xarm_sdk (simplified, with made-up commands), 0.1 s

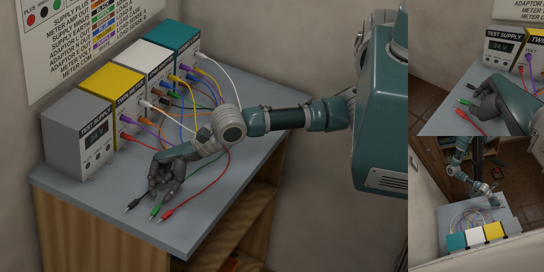R 470 -137 33, 10 54 -83, 98 -22 -2, 7, tips 15 31 124, 16 63 126, 6 43 74, -10 40 66, -22 39 59. Base. Camera 216 921 1104, 12 -76 -63, -98 -20 6
arm.set_servo_cartesian([469.8, -137.3, 33.3, -178.7, -33.5, 76.8])
arm.set_gripper_position(59)
arm.move_thumb(14.9, 31.3, 124.2)
arm.move_index(15.7, 62.7, 125.8)
arm.move_middle(6.0, 43.3, 74.4)
arm.move_ring(-9.7, 40.2, 65.6)
arm.move_little(-21.7, 39.0, 59.5)
base.move(0.0, 0.0, 0.0)

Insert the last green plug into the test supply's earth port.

arm.set_servo_cartesian([470.2, -137.2, 27.8, -178.6, -33.0, 77.3])
arm.move_thumb(14.7, 31.1, 124.3)
arm.move_index(15.5, 62.8, 125.8)
arm.move_middle(5.8, 43.5, 73.9)
arm.move_little(-21.6, 38.7, 59.6)
base.move(0.0, 0.1, 0.0)
